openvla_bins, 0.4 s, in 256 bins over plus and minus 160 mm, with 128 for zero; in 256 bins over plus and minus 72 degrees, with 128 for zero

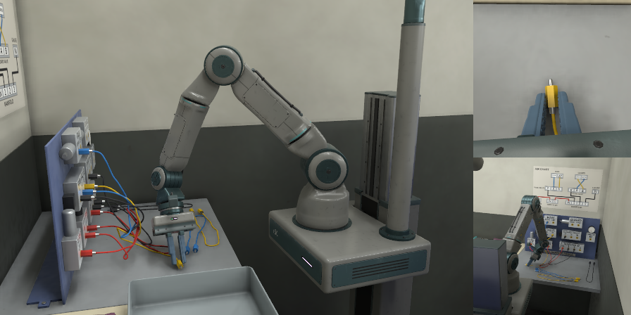R -154 272 1172, 18 95 -25, -94 9 -33, 14. Base. Camera 555, -1 -97 -23

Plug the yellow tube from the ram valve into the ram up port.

124 67 122 128 128 128 0 128 128 128
